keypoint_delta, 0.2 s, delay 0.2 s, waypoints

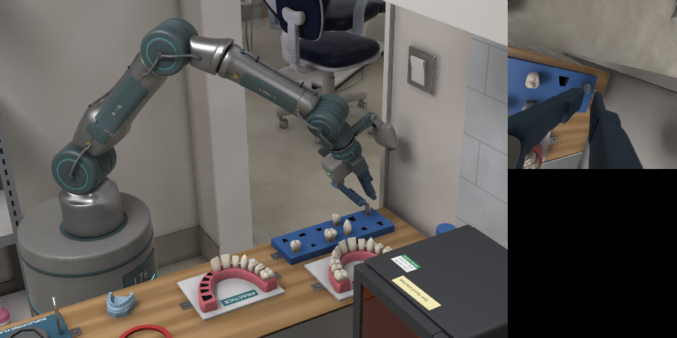R 226 889 1577, 39 90 20, 80 -44 41, 15. Camera 958, -2 46 89, 100 4 0

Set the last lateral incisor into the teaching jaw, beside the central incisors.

R500499500501500499501501499
